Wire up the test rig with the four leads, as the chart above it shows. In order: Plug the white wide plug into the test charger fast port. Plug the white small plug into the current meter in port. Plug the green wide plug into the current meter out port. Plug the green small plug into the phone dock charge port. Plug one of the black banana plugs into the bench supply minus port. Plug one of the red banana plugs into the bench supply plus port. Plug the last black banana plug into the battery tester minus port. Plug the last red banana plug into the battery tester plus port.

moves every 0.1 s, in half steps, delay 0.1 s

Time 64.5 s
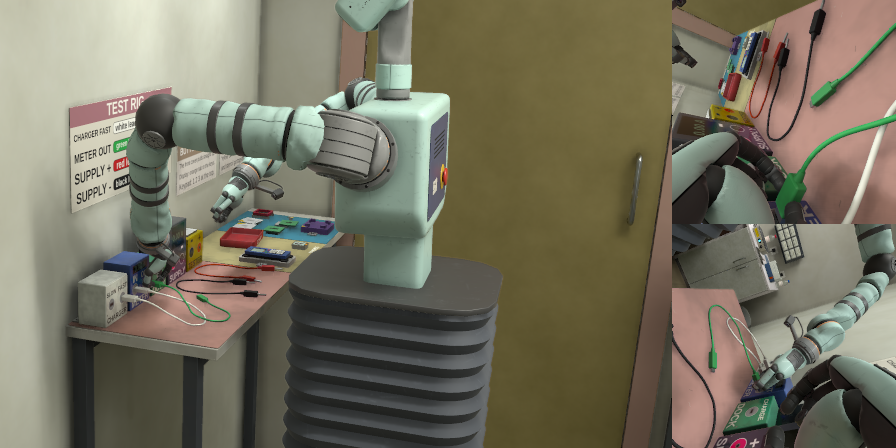C515 R443634731452586482483471406006t515526591i515554592m505537562e523566786 L416658687465593509465496406006t516475590i515449591m506462552e434561615

L516496496t500488495i502511494
L517496496t499493497i501507496
Lt499494498i501506497
L505496497
hold
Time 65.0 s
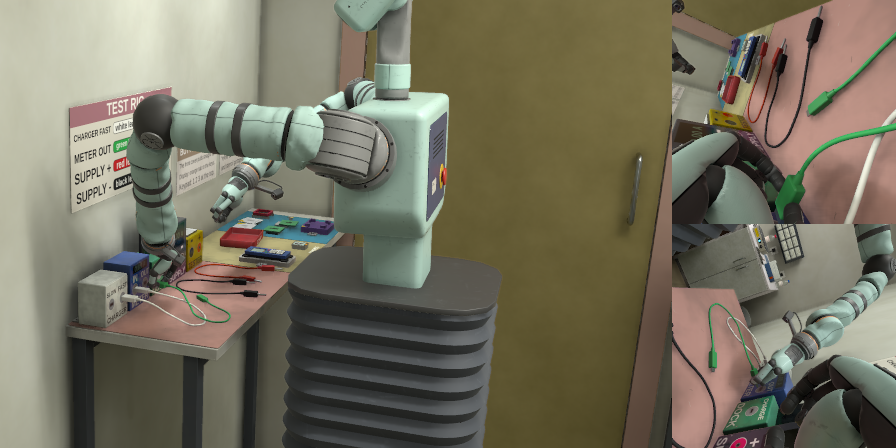C515 R443634731452586482483471406006t515526591i515554592m505537562e523566786 L419658686465593509465496406006t515475590i515449591m506462552e434561613

hold
hold
hold
hold
L501498498500498500500
L500498498502494500500
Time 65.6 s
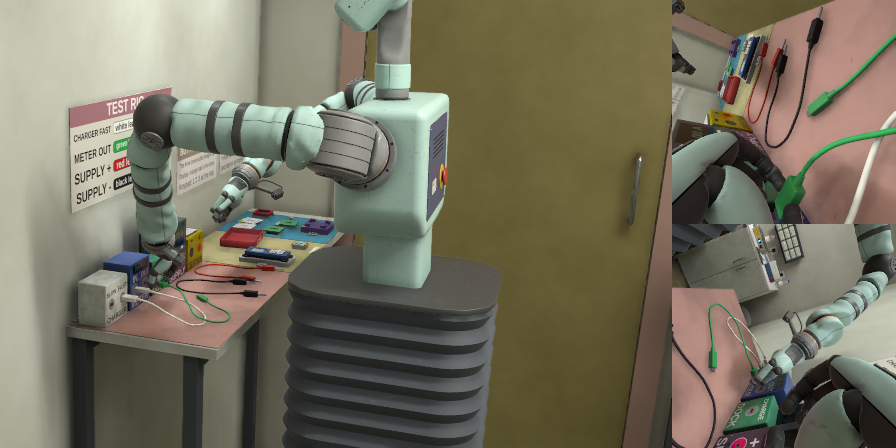C515 R443634731452586482483471406006t515526591i515554592m505537562e523566786 L419658686465593509465496406006t514475590i515449591m506462552e434561614

L500498498504492499500
L499496496506492499500
L500496498506492499500
L498498499506492500500
L498498499506492500500
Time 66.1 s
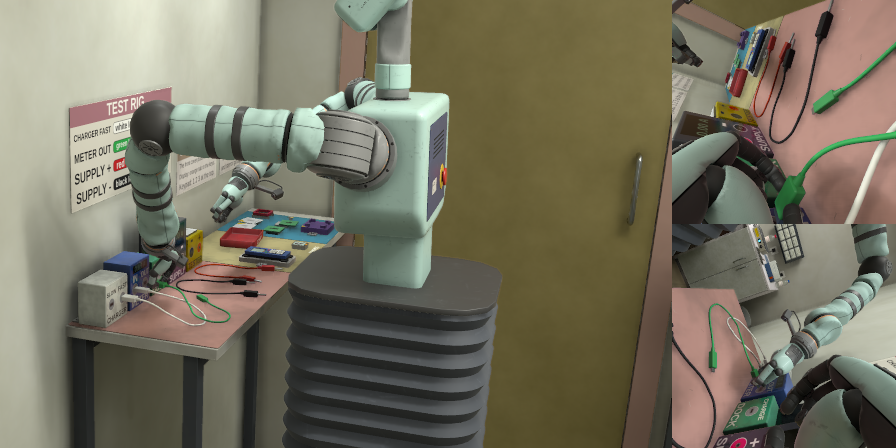C515 R443634731452586482483471406006t515526591i515554592m505537562e523566786 L418658687466593510472500404006t514475590i515449591m506462552e433565609

L500498498504492499500
L501498498504494499500
L500496498504496501500
L498496499
L498498499500498500500
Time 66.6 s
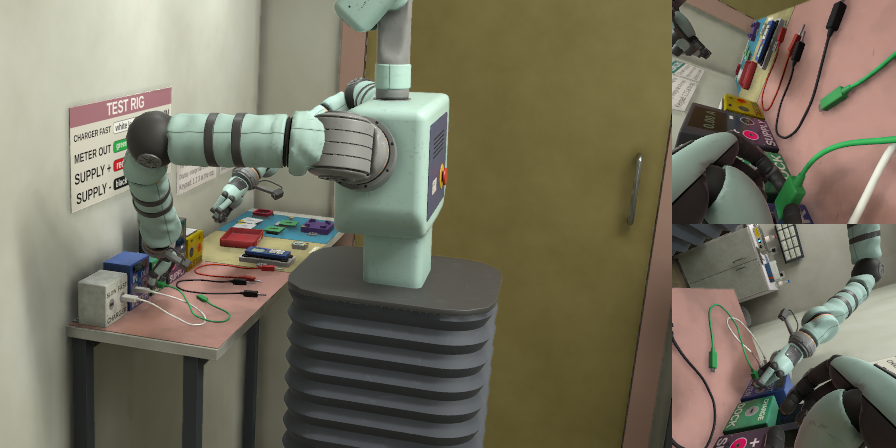C515 R443634731452586482483471406006t515526591i515554592m505537562e523566786 L418658687465593512478504403006t514475590i515449591m506462552e433568606

L498498499
L498496499
L498496499
L498498499
L496498499
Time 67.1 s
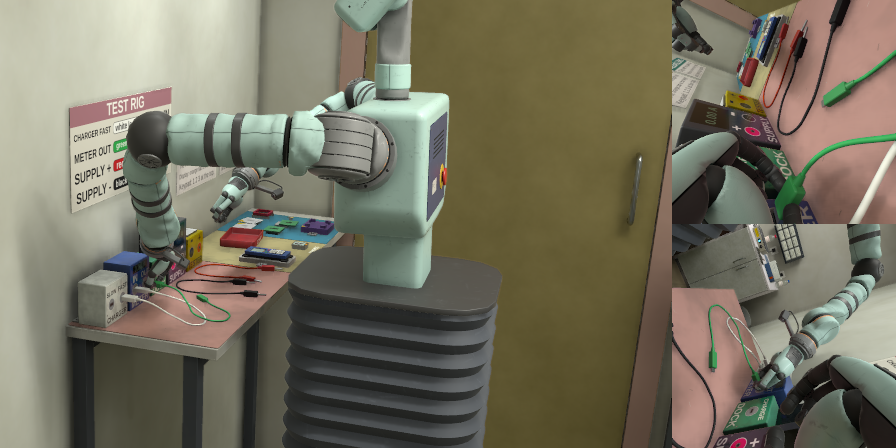C515 R443634731452586482483471406006t515526591i515554592m505537562e523566786 L417658687465593511478504402006t514475590i515449591m506462552e433567607

L496496499t501493497i501507496
L496496499t501491496i502508495
Lt501490496i502510495
Lt500488495i502511494
Lt500487494i502512493
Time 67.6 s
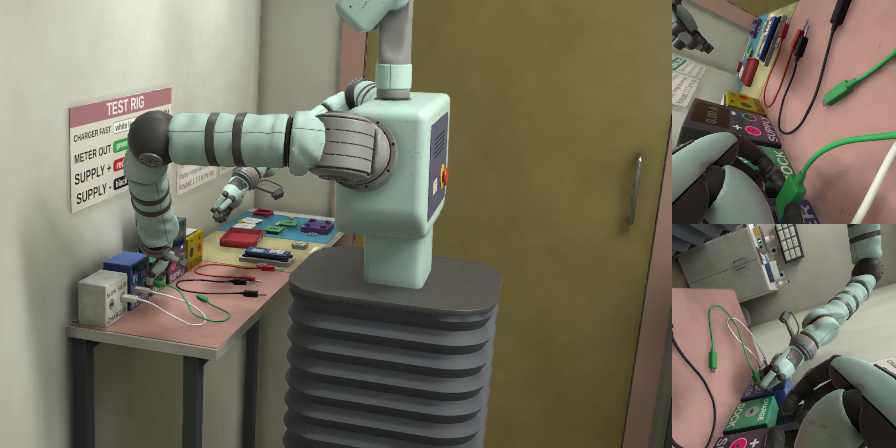C515 R443634731452586482483471406006t515526591i515554592m505537562e523566786 L416658687466593511478504402006t515475590i516449591m506462552e433567607

Lt500486494
L503498497
L511498495
L516498496t501489495i500511494
L517496496t501493497i500507496
